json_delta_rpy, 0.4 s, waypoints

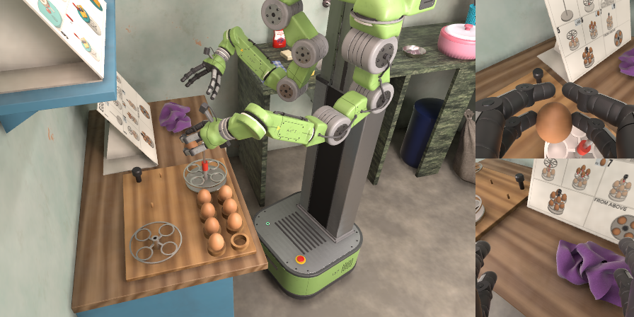R 359 -347 162, 81 20 -55, 25 -97 0, 126, tips 18 -74 147, 18 74 147, -18 74 147, -18 -74 147. L 576 15 219, 43 -74 -52, -87 -50 0, 6, tips 18 14 142, 18 -7 141, -18 -25 146, -18 25 146. Base. Camera 930 852 884, -41 -65 -63, -84 54 -1

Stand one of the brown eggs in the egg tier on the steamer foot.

{"right": {"position": {"x": -0.2, "y": -0.1, "z": 0.0}, "rotation": {"roll": 0.0, "pitch": -0.1, "yaw": 0.0}}, "left": {"position": {"x": -26.7, "y": -60.7, "z": -38.2}, "rotation": {"roll": -0.1, "pitch": 0.0, "yaw": -2.0}, "index": {"index_x": 0.0, "index_y": 0.1, "index_z": 0.0}, "middle": {"middle_x": 0.0, "middle_y": 19.2, "middle_z": -6.4}, "ring": {"ring_x": 0.0, "ring_y": -19.7, "ring_z": -6.9}}}
